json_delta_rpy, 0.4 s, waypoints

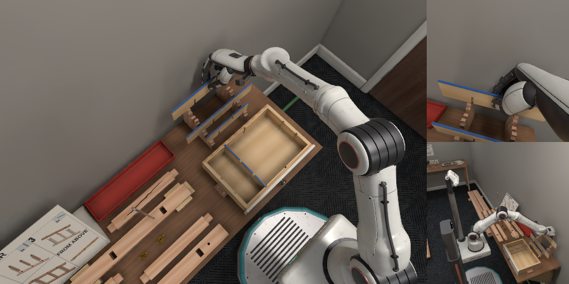R 826 -125 267, 17 41 -89, 98 -11 14, 0, tips 21 55 176, 34 76 177, 9 77 177, -15 61 79, -31 60 72. Base. Camera 403 268 1257, 23 -23 -94, -69 -73 1

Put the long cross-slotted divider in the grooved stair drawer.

{"arm": {"position": {"x": -113.7, "y": 1.9, "z": -3.9}, "rotation": {"roll": 0.0, "pitch": 0.8, "yaw": 0.3}, "thumb": {"thumb_x": 4.2, "thumb_y": 30.2, "thumb_z": -13.0}, "index": {"index_x": -2.8, "index_y": -13.1, "index_z": -6.0}, "middle": {"middle_x": -1.3, "middle_y": -13.0, "middle_z": -6.6}, "ring": {"ring_x": -0.4, "ring_y": 0.5, "ring_z": -0.4}, "little": {"little_x": 0.7, "little_y": -0.1, "little_z": 0.0}}, "base": {"forward": 0.1, "left": -0.1, "turn_left": 0.0}}
